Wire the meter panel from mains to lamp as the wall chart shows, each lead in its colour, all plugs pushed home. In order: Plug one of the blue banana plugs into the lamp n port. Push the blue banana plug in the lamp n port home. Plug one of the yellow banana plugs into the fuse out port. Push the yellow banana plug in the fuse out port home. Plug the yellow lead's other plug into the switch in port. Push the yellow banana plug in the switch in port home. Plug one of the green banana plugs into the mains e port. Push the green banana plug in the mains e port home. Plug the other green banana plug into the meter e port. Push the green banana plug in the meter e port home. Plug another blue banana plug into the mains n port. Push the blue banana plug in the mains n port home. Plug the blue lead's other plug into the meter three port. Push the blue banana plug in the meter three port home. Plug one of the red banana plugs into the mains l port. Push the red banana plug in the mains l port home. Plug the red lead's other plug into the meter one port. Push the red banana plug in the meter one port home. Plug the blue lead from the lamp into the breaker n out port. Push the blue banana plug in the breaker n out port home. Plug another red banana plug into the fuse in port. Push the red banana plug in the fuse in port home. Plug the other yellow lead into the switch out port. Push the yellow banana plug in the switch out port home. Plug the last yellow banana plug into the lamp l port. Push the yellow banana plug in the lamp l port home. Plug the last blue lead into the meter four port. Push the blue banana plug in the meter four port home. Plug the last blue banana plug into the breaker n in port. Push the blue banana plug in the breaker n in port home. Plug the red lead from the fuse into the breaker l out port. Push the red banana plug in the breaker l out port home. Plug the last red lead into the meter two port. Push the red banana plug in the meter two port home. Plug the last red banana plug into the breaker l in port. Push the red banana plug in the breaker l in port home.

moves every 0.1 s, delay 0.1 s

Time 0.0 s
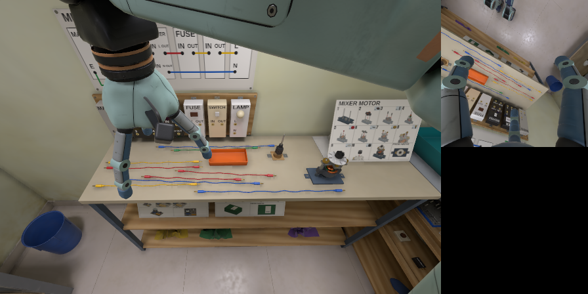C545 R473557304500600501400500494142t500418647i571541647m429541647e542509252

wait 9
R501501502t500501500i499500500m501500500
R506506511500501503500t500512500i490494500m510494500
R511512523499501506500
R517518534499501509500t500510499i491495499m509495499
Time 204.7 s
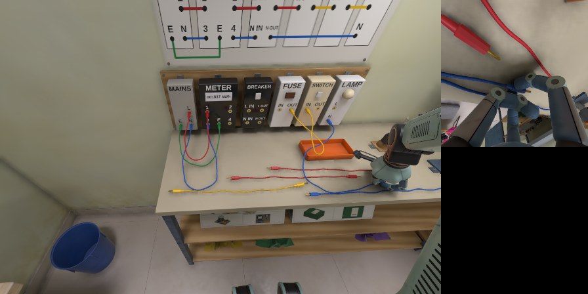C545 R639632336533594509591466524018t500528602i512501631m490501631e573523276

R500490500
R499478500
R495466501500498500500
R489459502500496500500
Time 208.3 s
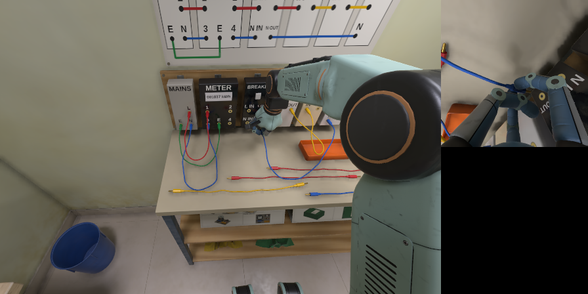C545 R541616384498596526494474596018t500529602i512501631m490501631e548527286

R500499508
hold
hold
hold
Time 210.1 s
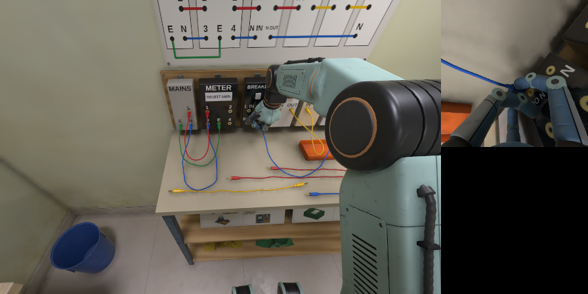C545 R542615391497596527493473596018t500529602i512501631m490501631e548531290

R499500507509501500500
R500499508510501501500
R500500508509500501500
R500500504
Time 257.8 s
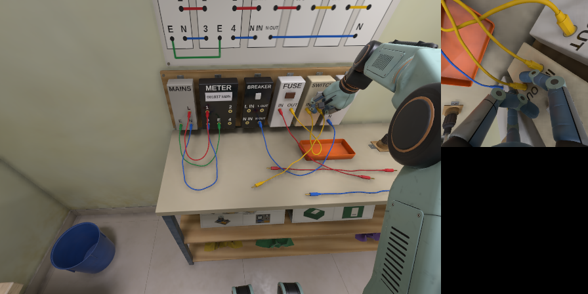C545 R598598395497591541494459591029t500528602i519507645m482507644e569532289

Rt500499498i499501502
Ri499501501
hold
R500499499t500490513i497499491m503499491
R501494493t500464530i501501489m499501489
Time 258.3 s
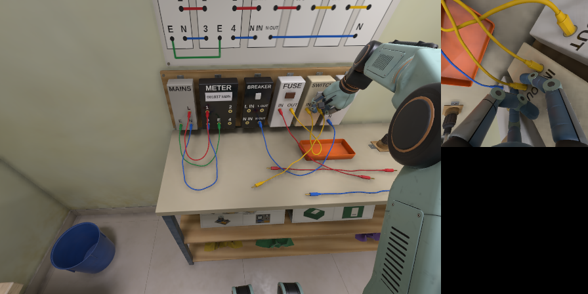C545 R598598395497591541494459591028t500527600i517509647m483509647e569532289

R500489485t500460528i502501490m498502490
R495488478500495500500i502501493m498502493
R490491474500490500500t500483506
R486497476499486500500m500500498
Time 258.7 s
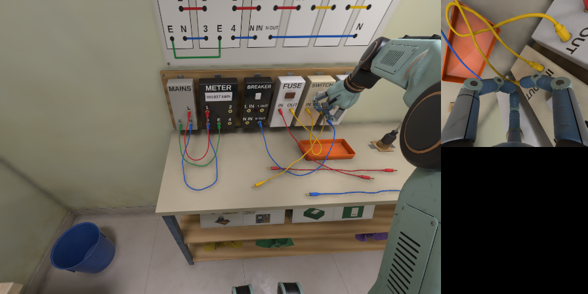C545 R597594389496591541491459591016t500489630i516509634m484510634e567527284

R482504481499483500500
R480508483499481500500
R480508484499482500500
R480508484499482500500
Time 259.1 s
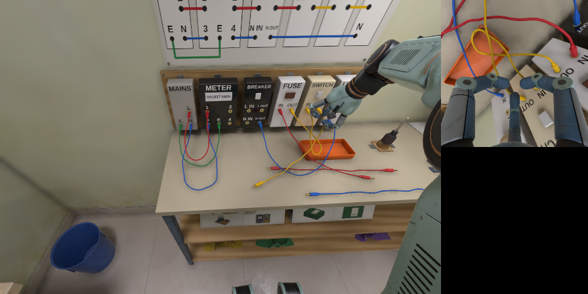C545 R588595379486592537466460585021t500481633i516509632m484510632e564521276

R481508484499482500500
R481509483499481500500
R481508484499482500500
R480508484499482500500
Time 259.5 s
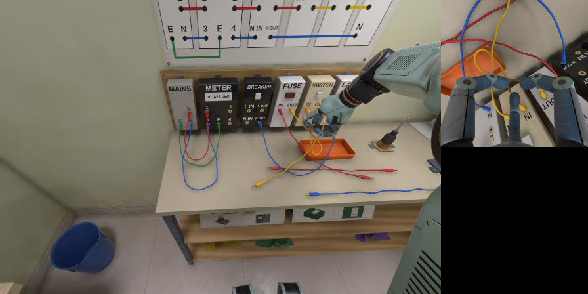C545 R579599371476592531443461573021t500481633i516509632m484510632e562519274

R480508484499482500500
R480508484499481500500
R480508484499481500500
R480508484499482500500
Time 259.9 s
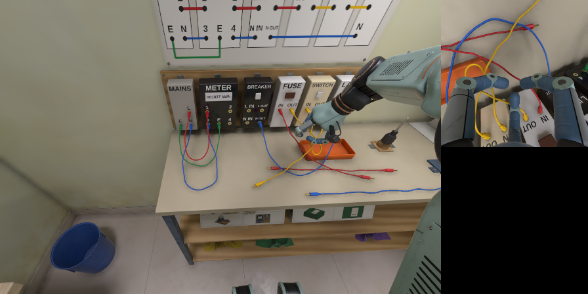C545 R571602365470592524427462557021t500481633i516509632m484510632e561518273

R480508484499482500500
R481508484500482500500
R481508484500482499500
R480508484499482499500
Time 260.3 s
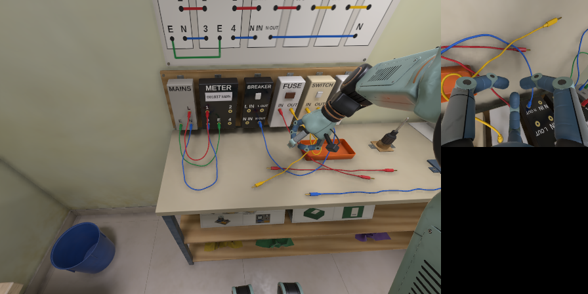C545 R561607357465593513413463532021t500481633i516509632m484510632e558517271

R480508484499482500500
R479509484500481500500
R480508484500481499500
R480508484500482499500
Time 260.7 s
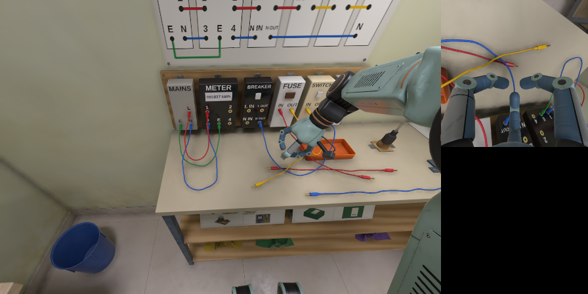C545 R553610350464593504407464509021t500481633i516509632m484510632e557517270

R479508484500482500500
R480508484499482500500
R480508485500482500500
R479509484500482500500
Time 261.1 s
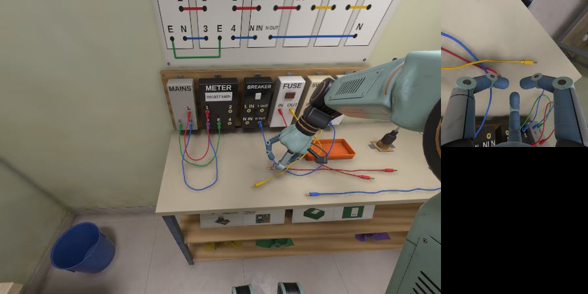C545 R543614342466594492409465480021t500481633i516509632m484510632e554516270

R480507484500483499500
R485506488500486499500
R490504492500491500500
R495502496500495500500
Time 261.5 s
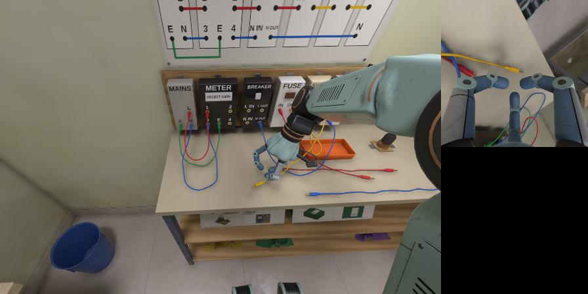C545 R536617336469594486415466461021t500481633i516509632m484510632e552516269

hold
hold
R500500500t500505504
Rt500510505
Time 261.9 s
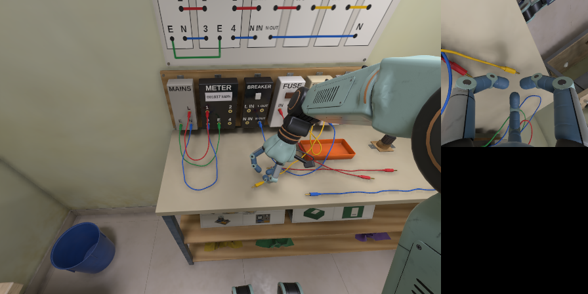C545 R535617335470594484417466457021t500481633i516509632m484510632e551516269

Rt500516497
Rt500521487
Rt500521486
Rt500519484
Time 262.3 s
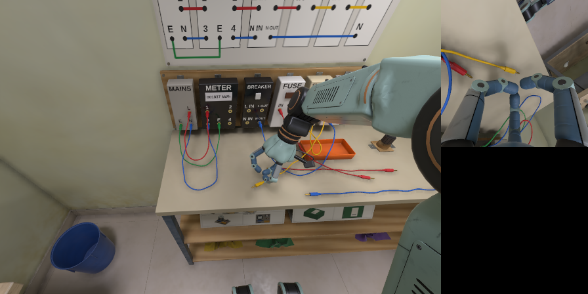C545 R535617335470594484417466457010t500502628i516509632m484510632e551516269

Rt500517482
Rt500515482
Rt500511486
hold
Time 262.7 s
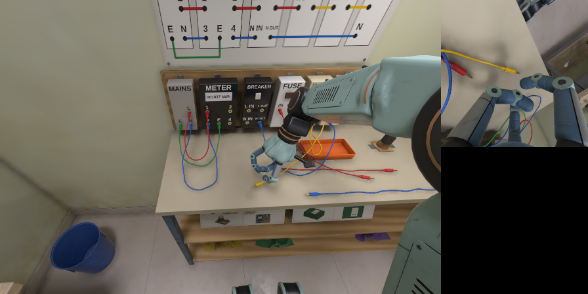C545 R535617335470594484417466457026t500526604i516509632m484510632e551516269

hold
R500508500
R501516501t500500501
R502523501500501500500t500500501
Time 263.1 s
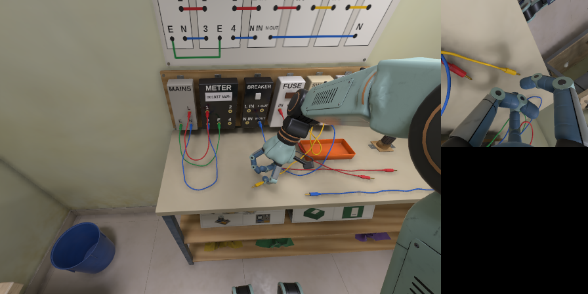C545 R535620335470594484417466457028t500528601i516509632m484510632e551516270

R503526501
R502523501
R501517500t500500498
R501510500
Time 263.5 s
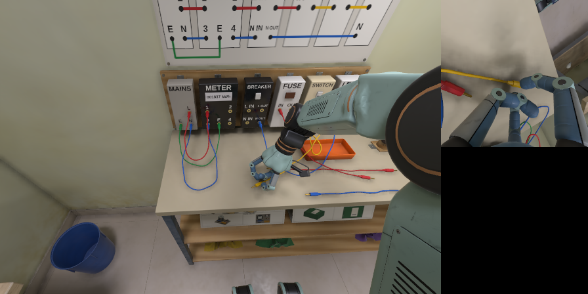C545 R535631335470594484416466458027t500528602i516509632m484510632e552520276

R500505500
R500502500
hold
Rt500500501
hold
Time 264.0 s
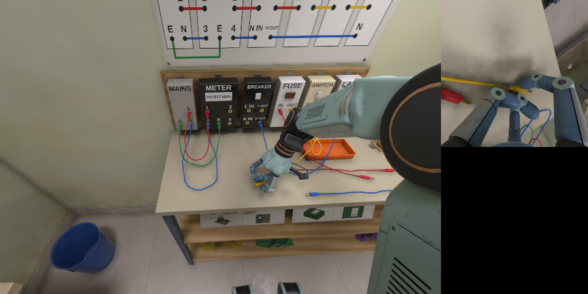C545 R536632335470594484416466458027t500528601i516509632m484510632e552520276

Rt500500502i492496502m507495502
Ri491495500m508495501
Ri487493490m513493490
Rt500500498i487493489m513493489
Rm513495490
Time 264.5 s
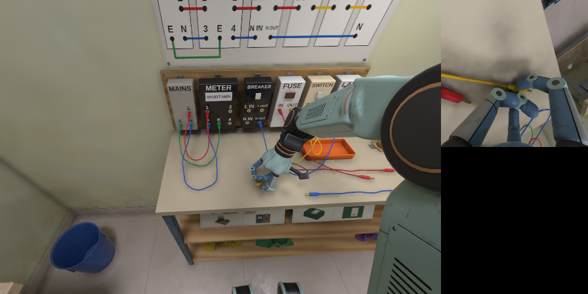C545 R536632336470594484416466457019t500528602i511503632m488504632e552520276

Ri487498493m512498494
Ri488499494
hold
Rt500500501
Rt500500502
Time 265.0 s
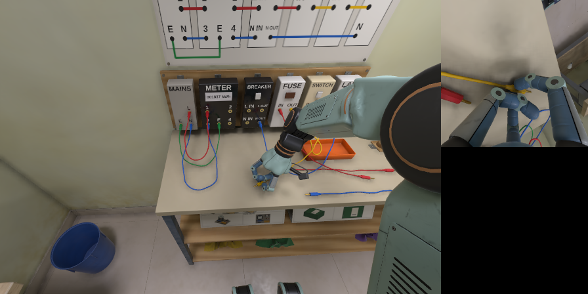C545 R536632335470594484416466458018t500528601i511502631m489502631e552520276

hold
hold
R500490500
R501478501500501500500
R508468502500505500500
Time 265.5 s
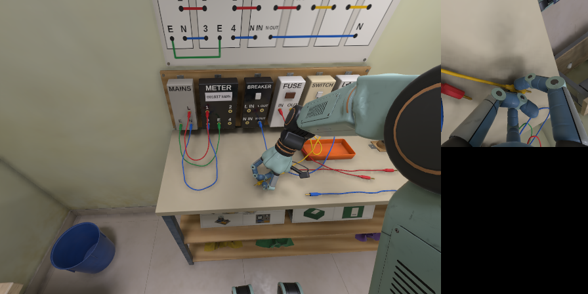C545 R536627336470594485416466458018t500528602i511502631m489502631e552519274

R516464503500510500500
R522468504501514500500
R525476505501517500500
R527479506501518500500
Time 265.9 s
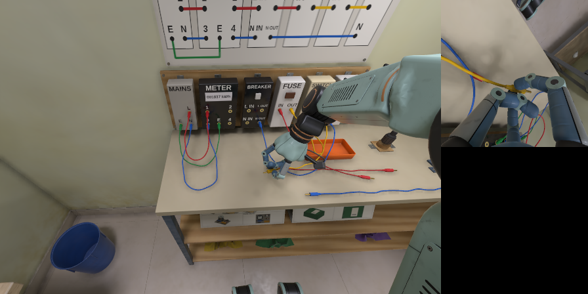C545 R543615337467594491410466472018t500528602i511502631m489502631e553515268

R527480506501518499500
R527480506501518499500
R527480506501518499500
R527480506501518499500
